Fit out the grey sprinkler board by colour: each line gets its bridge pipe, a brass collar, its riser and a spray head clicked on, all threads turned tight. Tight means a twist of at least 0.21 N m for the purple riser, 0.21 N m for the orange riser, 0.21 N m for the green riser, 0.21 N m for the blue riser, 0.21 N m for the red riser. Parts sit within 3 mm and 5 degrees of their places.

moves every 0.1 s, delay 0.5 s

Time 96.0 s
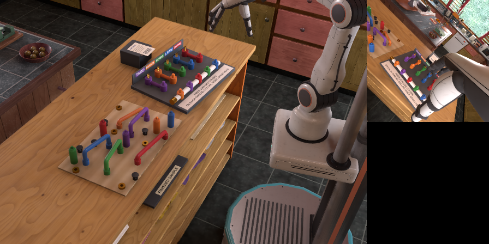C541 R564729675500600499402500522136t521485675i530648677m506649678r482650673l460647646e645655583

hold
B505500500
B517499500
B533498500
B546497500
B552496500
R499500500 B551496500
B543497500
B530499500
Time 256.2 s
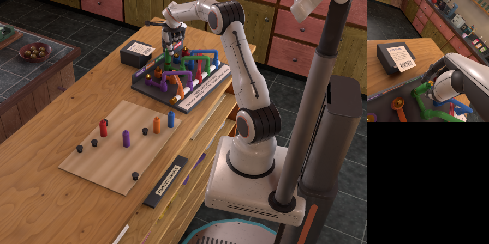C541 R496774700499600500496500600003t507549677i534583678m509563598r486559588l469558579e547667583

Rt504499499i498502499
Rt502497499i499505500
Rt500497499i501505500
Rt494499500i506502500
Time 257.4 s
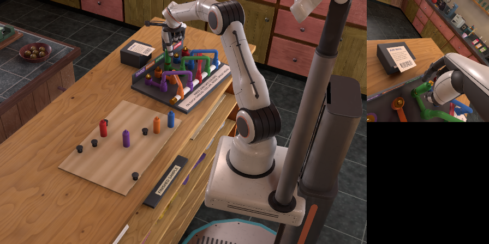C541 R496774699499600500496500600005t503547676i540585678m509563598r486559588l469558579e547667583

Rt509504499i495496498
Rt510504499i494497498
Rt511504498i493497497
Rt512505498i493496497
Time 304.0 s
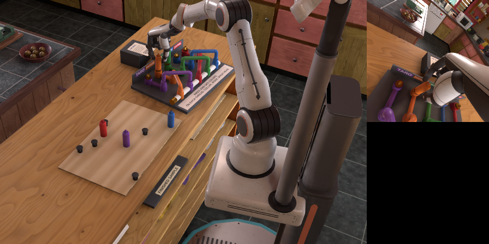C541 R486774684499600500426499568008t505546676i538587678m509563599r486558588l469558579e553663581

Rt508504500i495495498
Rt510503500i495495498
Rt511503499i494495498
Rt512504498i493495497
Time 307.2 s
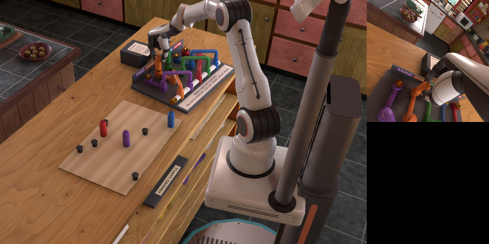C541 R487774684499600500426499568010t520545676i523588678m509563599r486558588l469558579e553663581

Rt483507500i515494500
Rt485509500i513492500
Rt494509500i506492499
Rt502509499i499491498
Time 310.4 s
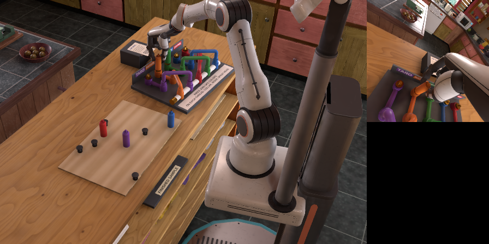C541 R486774684499600500426499568000t505552676i537582678m509563599r486558588l469558579e553663581

Rt511507498i495492498
Ri497491498
Rt503498500i498501500
Rt502496499i499504499
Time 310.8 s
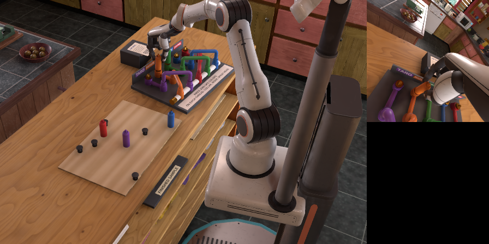C541 R486774684499600500426499568007t513547676i529587678m509563599r486558588l469558579e553663581

R500499498t500496499i501504499
Rt494498500i506502500
Rt487502500i513497500
Rt483507500i516493500
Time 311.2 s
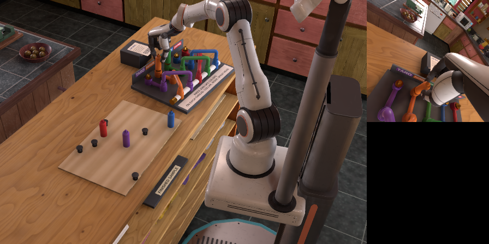C541 R487774684499600500427499568011t520544676i522589678m509563599r486558588l469558579e553663581

Rt487509500i512491500
Rt495509500i504492499
Rt503509500i497491499
Rt507510499i494491498
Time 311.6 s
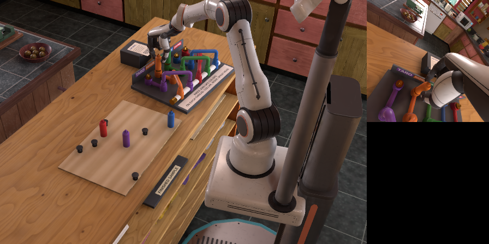C541 R486774684499600500426499568016t517541676i526592678m509563599r486558588l469558579e553663581

Rt508505500
Ri496494498
Rt509504499i496495498
Rt510503499i494495498
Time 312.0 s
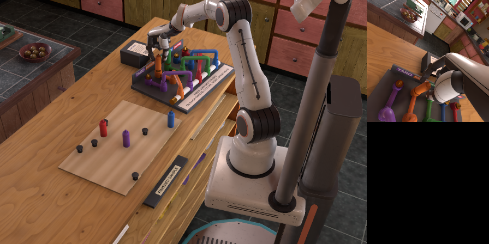C541 R486774684499600500427499568000t503552676i540582677m509563599r486558588l469558579e553663581

Rt511503498i493495497
Rt512504498i492495497
Rt512506498i493494497
Rt512507498i494493497
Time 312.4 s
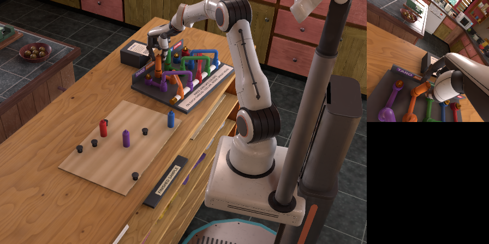C541 R486774684499600500426499568000t506551676i536582678m509563599r486558588l469558579e553663581

Ri496492498
Rt505499500i497500500
Rt502497500i498503500
Rt501496499i499504499
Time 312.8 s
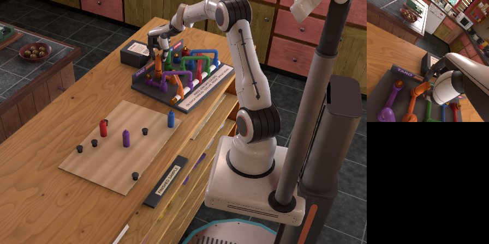C541 R486774684499600500426499568009t514546676i527587678m509563599r486558588l469558579e553663581

Rt497497499i504502499
Rt489500500i510499500
Rt484506500i515495500
Rt484509500i514492500
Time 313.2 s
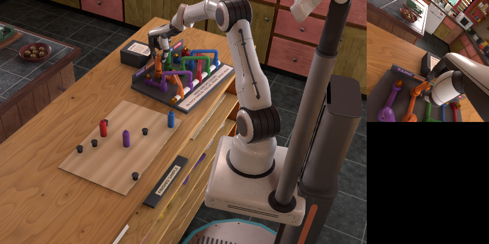C541 R487774684499600500427499568012t521543676i522590678m509563599r486558588l469558579e553663581

R501499499t492509500i508492500
Rt500509500i500492499
Rt507510499i496491498
Rt508509499i495491498
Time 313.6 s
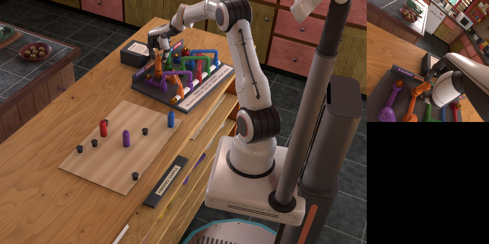C541 R486774684499600500426499568013t510542676i533590678m509563599r486558588l469558579e553663581

Rt508504499i496494498
Ri495494498
Rt509503499i494495497
Rt510503499i493495498
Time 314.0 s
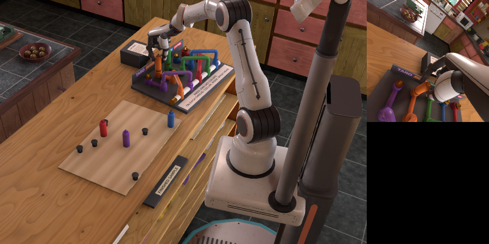C541 R486774684499600500427499568000t504553676i539581677m509563599r486558588l469558579e553663581

Rt512504498i493495497
Rt513505498i493494497
Rt512506498i493493497
Rt511507498i494492498
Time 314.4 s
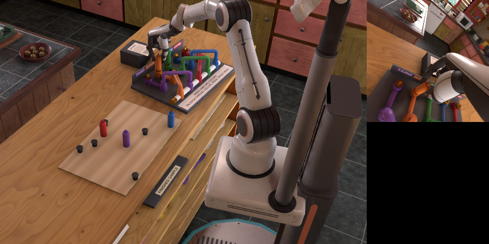C541 R486774684499600500426499568000t506551676i537582678m509563599r486558588l469558579e553663581

hold
Rt503498500i498501500
Rt501495499i499504499
Rt499496499i502504499
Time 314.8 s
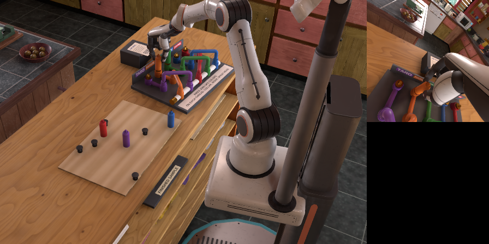C541 R487774684499600500426499568009t516546676i527588678m509563599r486558588l469558579e553663581

Rt493499500i508501500
Rt486504500i514497500
Rt483508500i515492500
Rt488509500i510491500
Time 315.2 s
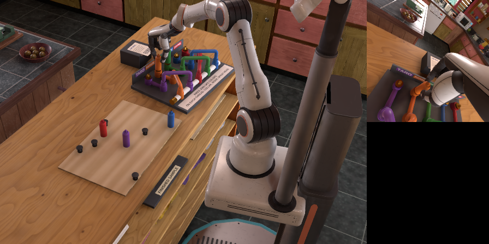C541 R487774684499600500427499568013t521543676i522590678m509563599r486558588l469558579e553663581

Rt497509500i503492499
Rt505509499i497491498
Rt508509499i495491498
Rt507505500i495493499
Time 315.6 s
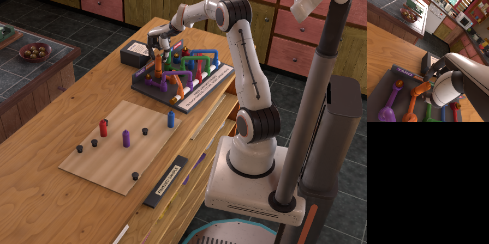C541 R486774684499600500426499568010t507544676i536588678m509563599r486558588l469558579e553663581

Rt507504500i495494498
Rt509503499i495495497
Rt510503499i494495497
Rt511504498i493495497
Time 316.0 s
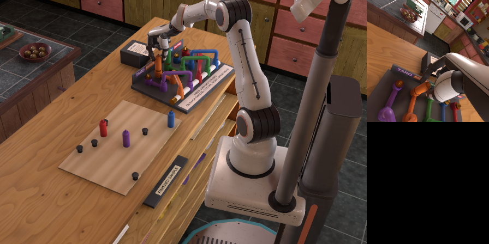C541 R486774684499600500427499568000t505553675i539581677m509563599r486558588l469558579e553663581

Rt512504498i492494497
Rt512506498i493493497
Rt511507498i494492498
Rt509508498i496492498
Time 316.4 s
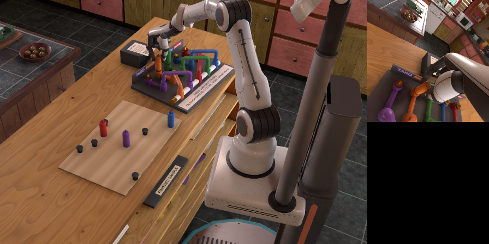C541 R486774684499600500426499568003t508550676i535584678m509563599r486558588l469558579e553663581

Rt504499500i497500500
Rt502496499i498503499
Rt501496499i500504499
Rt496497500i505502500
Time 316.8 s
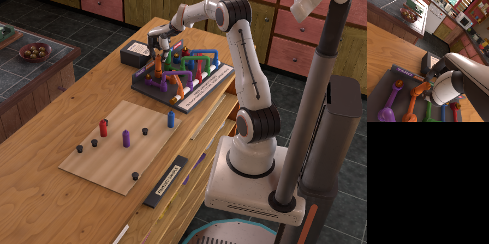C541 R487774684499600500426499568009t517545676i525588678m509563599r486558588l469558579e553663581

Rt488501500i512499500
Rt483507500i516494500
Rt485509500i514491500
Rt494509500i506491500
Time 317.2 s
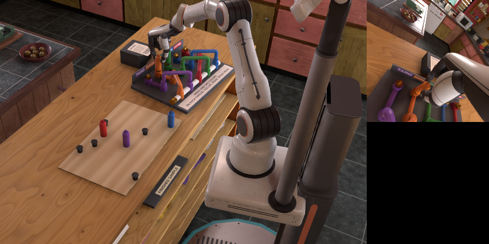C541 R486774684499600500427499568014t521542675i522591677m509563599r486558588l469558579e553663581

Rt502509500i498491499
Rt507510499i494491498
Rt508506500
R501499499i496494498
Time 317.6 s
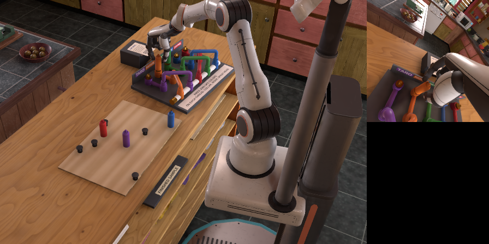C541 R486774684499600500426499568008t504546676i539586678m509563599r486558588l469558579e553663581

Rt508504499i495495497
Rt509503498i494495497
Rt511503498i493495497
Rt512503498i493495497
